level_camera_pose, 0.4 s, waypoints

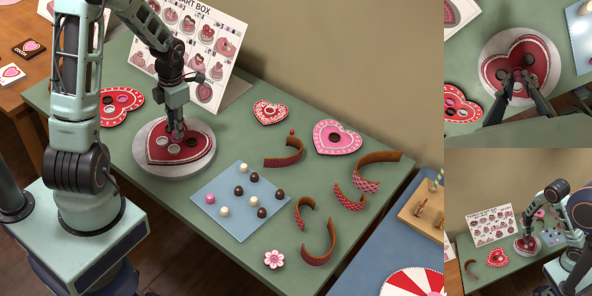R -139 997 976, 0 100 -1, 56 -1 -83, 24. Base. Camera 1074, 0 74 67, 100 1 0
R465749494500600499556499417024 B500500500

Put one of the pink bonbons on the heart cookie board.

R465750494500600500556500417024
